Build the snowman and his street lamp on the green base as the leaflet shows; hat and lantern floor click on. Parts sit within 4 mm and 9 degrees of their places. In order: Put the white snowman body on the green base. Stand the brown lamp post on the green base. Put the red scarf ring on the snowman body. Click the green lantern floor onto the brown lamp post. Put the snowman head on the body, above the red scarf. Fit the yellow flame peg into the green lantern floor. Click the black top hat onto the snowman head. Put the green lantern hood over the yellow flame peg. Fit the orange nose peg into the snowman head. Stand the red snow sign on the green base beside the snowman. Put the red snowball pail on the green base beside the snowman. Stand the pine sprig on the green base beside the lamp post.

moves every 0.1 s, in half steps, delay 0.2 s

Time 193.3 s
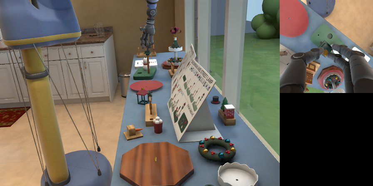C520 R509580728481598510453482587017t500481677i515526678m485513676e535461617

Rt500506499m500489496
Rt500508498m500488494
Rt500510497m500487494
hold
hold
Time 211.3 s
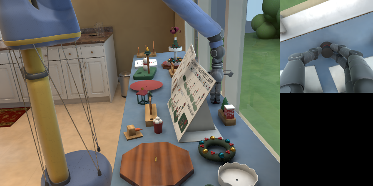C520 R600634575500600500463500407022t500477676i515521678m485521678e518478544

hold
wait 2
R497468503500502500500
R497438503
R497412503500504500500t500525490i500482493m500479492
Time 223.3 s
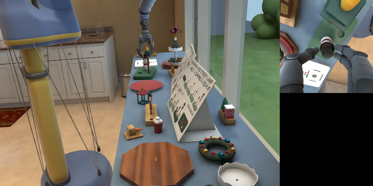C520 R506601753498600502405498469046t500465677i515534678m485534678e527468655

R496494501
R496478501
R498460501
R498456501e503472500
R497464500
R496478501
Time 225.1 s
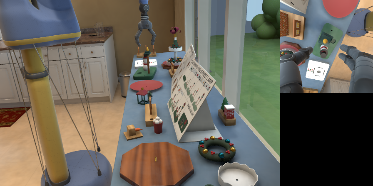C520 R507573731498600502402499481085t500445677i515553678m485553678e533449631

R488478394497516500500e504482397
R485490394498518501500e499498401
R483500391498518501500
R480510394497518500500
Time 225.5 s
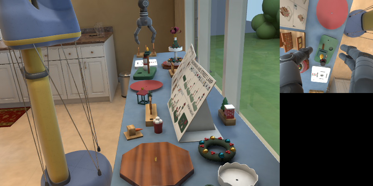C520 R506566708499600502400499493085t500445677i515553678m485553678e533440610

R477518396497518500500
R475524400497518500500e490522403
R475530400497518500500e486524404
R475534400497518500500e482530405
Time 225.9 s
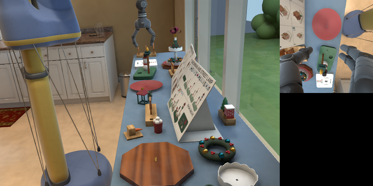C520 R503567687499600502400499505085t500445677i515553678m485553678e532442587

R476534402498518501500e475534400
R479536402500518500500e470530394
R479540402499518498500e465548388
R480536403497518500500
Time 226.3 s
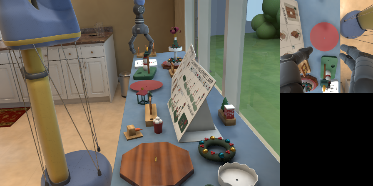C520 R498575662499600502402499521085t500445677i515553678m485553678e528448567

R483536401497518500500
R486534401500518500500
R488534400500516500500
R492532399497514500500e426524389
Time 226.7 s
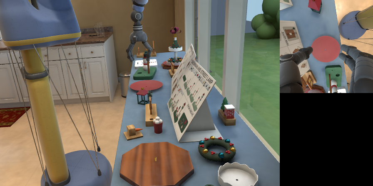C520 R494584640500600501406500534085t500445677i515553678m485553678e519457543

R494532397497516500500e419518393
R496532400499514498500e410516393
R499532403499512498500
R503540408500512500500
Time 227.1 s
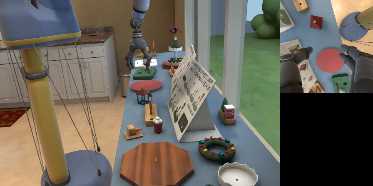C520 R493591619500600500410499544085t500445677i515553678m485553678e503462519

R503548421500512500500
R502548451
R500542482499504498500
R500524497
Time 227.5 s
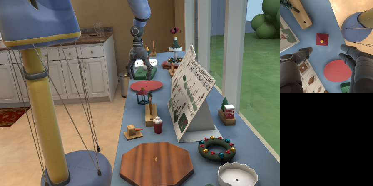C520 R494602596500600500416499554085t500445677i515553678m485553678e485466501

hold
hold
hold
hold
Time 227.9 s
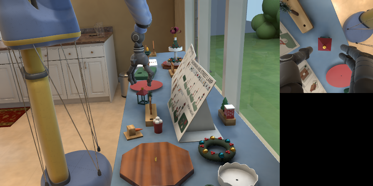C520 R494608593500600500417500555085t500445677i515553678m485553678e485468500

hold
hold
R498498504
hold
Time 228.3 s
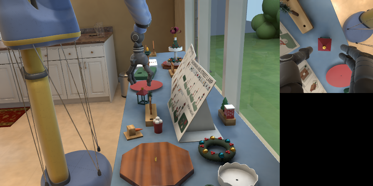C520 R494608593500600500417500555085t500445677i515553678m485553678e484468500

hold
hold
R500516494500498500500t500505500i500495500m500495500e491512492
R505536490e493522498
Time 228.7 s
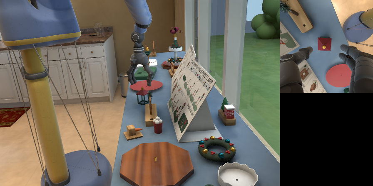C520 R494608594500600500417500555085t500445677i515553678m485553678e485468500

R505548493t500505500i500495500m500495500e503520503
R500552500t500505500i500495500m500495500
R498544501t500505500i500495500m500495500
R498530501t500505500i500495500m500495500
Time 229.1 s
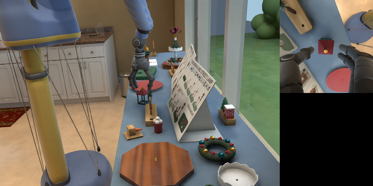C520 R495617592500600500416500554076t500450677i515548678m485548678e485471501

R497514500t500505500i500495500m500495500
Rt500505500i500495500m500495500
Rt500505500i500495500m500495500
R497496503t500505500i500495500m500495500
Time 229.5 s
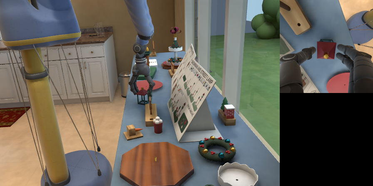C520 R496623592500600500416500554065t500456677i515543678m485543678e488474504

Rt500505500i500495500m500495500
Rt500505500i500495500m500495500
Rt500502500i500499500m500499500
Rt500506498i500497499m500496499
Rt500510498i500494499m500493499
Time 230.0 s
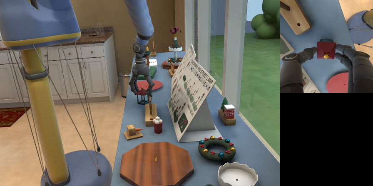C520 R495623592500600500416500554055t500460677i515538678m485538678e488474504

Rt500510497i500492498m500492498
R498494501t500510498i500491499m500491498
R498474507500502500500t500510498
R499454520500504500500
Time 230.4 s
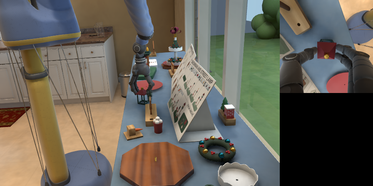C520 R495623592500600500416500554054t500462676i515538678m485538678e488474504

R498444544500508500500
R502440570500514500500
R505438585497518500500
R506442590497520500500e566490567
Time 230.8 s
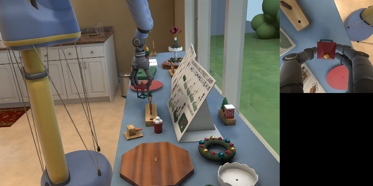C520 R496615597500600501418500557053t500462676i515537678m485537678e489472504

R504442594500522500500e563488573
R503442592500522500500e561484574
R502442588498522501500
R506440590498524501500
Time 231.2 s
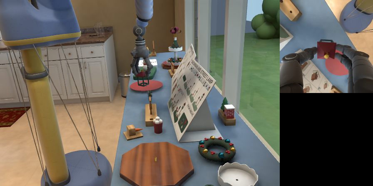C520 R497601619500600500429500571053t500462676i515537678m485537678e503470519

R506440590500526500500
R506440590500528500500
R507440591500528500500
R506442590500528500500e540468584
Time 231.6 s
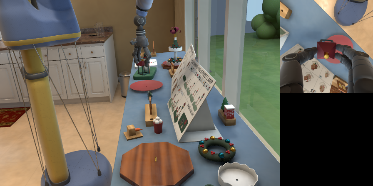C520 R499588639500600500444500583053t500462676i515537678m485537678e516466538

R507440591500528500500
R507442591500528500500
R507444591500526500500e526464583
R509444593500526500500e523432588
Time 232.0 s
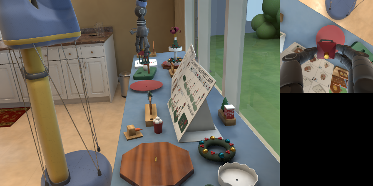C520 R501576659500600500463500593053t500462676i515537678m485537678e526459557

R509446593500528500500e515408598
R508450596500526500500e508404598
R508454598500526500500e503420598
R510458597500524500500e502452585
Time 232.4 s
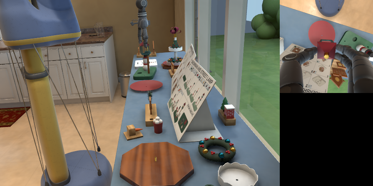C520 R503566677499600500481500598053t500462676i515537678m485537678e531445580

R509464600502524499500e502478582
R509470600502524499500e502492582
R509478603502522499500e501498584
R509486603502518499500e498502586
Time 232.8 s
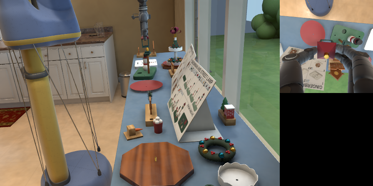C520 R506556701499600500502500600053t500462676i515537678m485537678e532432602

R507494600502516499500e497508582
R505504585500514500500e498514568
R503520553502508499500e499524545
R500528524502504499500e503524519
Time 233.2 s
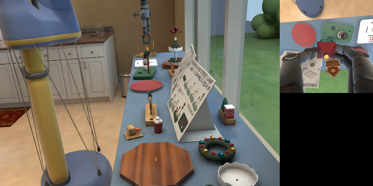C520 R508554723499600500516500599053t500462676i515537678m485537678e531431622

R498518504
hold
hold
hold
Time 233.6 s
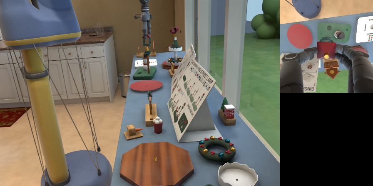C520 R509559728499600500520500598053t500462676i515537678m485537678e531435629

hold
hold
R496498501
hold
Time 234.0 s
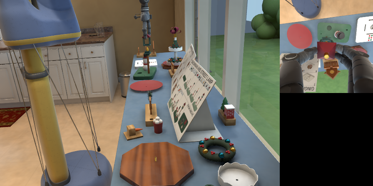C520 R509559728499600500519500598053t500462676i515537678m485537678e531435629

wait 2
R499502496505500503500
R502508490512502508500
R508516485516502510500
R511522482516500510500
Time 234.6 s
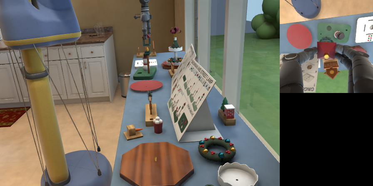C520 R509559728498600502519499598053t500462676i515537678m485537678e531436627

R508524485515500508500
R505524490512500508500
R502520496508500506500
R497516500
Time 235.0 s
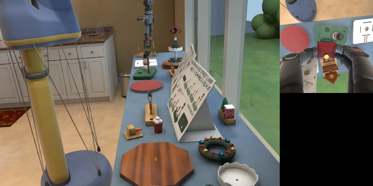C520 R511563725492599512520490597053t500462676i515537678m485537678e534444613

R494510502
R492506507502500499500
R492506509e499504508
R491506511
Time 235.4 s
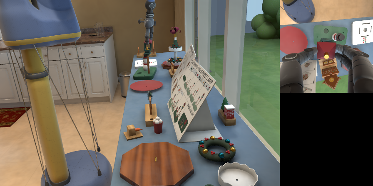C520 R512568725489598516521486597053t500462676i515537678m485537678e534448609

R491502511
R491502511499500498500
R492504509495500497500
R491506508489500494500
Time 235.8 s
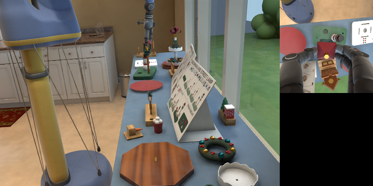C520 R511570726489598517521486597053t500462676i515537678m485537678e534448611

R492506507487500490500
R492506507487500490500
R495504504487500490500
R495504504488500492500
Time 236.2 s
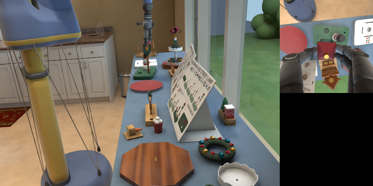C520 R510572728492599512520490597053t500462676i515537678m485537678e534447620

R496502501493500495500
R496498501
R497498500
hold
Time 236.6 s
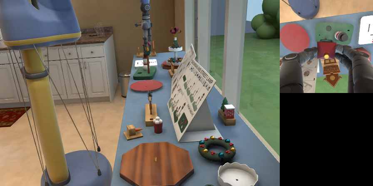C520 R509573728498600503520497598053t500462676i515537678m485537678e533446628

hold
Rt500507499i500493498m500494499
Rt500503500i500498500m500498500
Rt500499500i500501500m500501500
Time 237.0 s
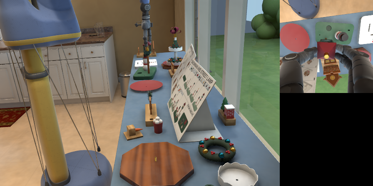C520 R509573728498600503520498598053t500462676i515537678m485537678e533446629

Rt500498500i500502500m500502500
Rt500497500i500503500m500503500
Rt500496500i500504500m500504500
Rt500492500i500509500m500508500
Ri500507500
hold
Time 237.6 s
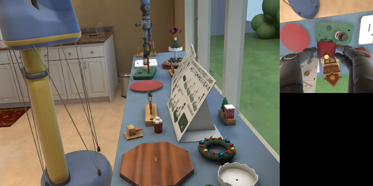C520 R509573728498600503520498598060t500458677i515540678m485540678e533446629

hold
hold
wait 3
R496494501
R496478501
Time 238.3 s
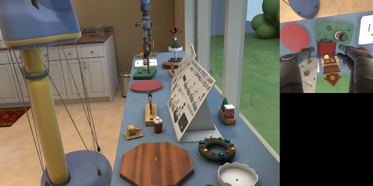C520 R509573728498600503520498598073t500451677i515547678m485547678e533446629

R497460500e498474494
R497448500
R497444503
R497452503
